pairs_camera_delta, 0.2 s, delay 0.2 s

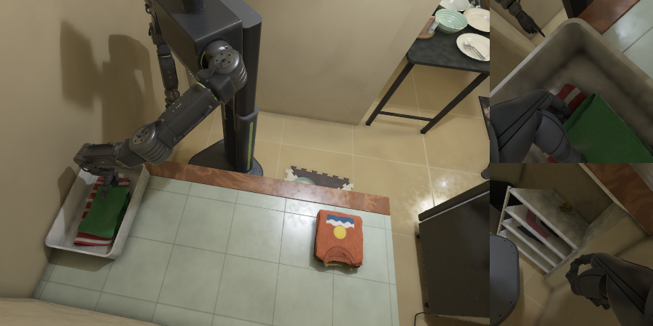R -394 -197 1521, -2 46 89, -21 86 -46, 0, tips 28 66 79, 24 92 102, 4 34 54, -9 31 50, -19 31 46. L -523 106 1060, -10 92 37, -9 36 -93, 52, tips 8 10 103, 18 -54 106, 4 -55 105, -10 -62 102, -25 -78 91. Base. Camera 1909, 2 -46 -89

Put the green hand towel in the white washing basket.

R: thumb thumb_x=+0 thumb_y=+0 thumb_z=+0 index index_x=+0 index_y=+0 index_z=+0 middle middle_x=+0 middle_y=+0 middle_z=+0 ring ring_x=+0 ring_y=+0 ring_z=+0 little little_x=+0 little_y=+0 little_z=+0 | L: position x=+2 y=-11 z=+6 rotation rx=+5.0 ry=+0.7 rz=-0.2 grip=-1 thumb thumb_x=+0 thumb_y=-1 thumb_z=+0 index index_x=+0 index_y=+0 index_z=+0 ring ring_x=+0 ring_y=+0 ring_z=+0 little little_x=+0 little_y=+0 little_z=+0 | base forward=+0 left=+0 turn_left=+0.0
